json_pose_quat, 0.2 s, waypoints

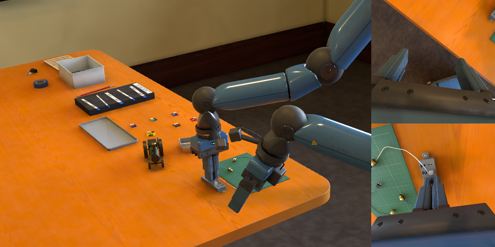R 605 -161 774, 0 0 -100, 80 61 0, 7. L 492 125 878, 44 -20 -88, -43 -90 -1, 94. Camera 416 1352 1602, 15 -90 -40, -99 -13 -8
{"right": {"position": [0.605, -0.161, 0.774], "rotation": [0.000, -0.444, -0.896, 0.001], "gripper": 0.007}, "left": {"position": [0.492, 0.125, 0.878], "rotation": [0.050, 0.945, -0.213, 0.241], "gripper": 0.094}}

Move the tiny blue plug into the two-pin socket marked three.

{"right": {"rotation": [-0.001, -0.444, -0.896, 0.000], "gripper": 0.000}}
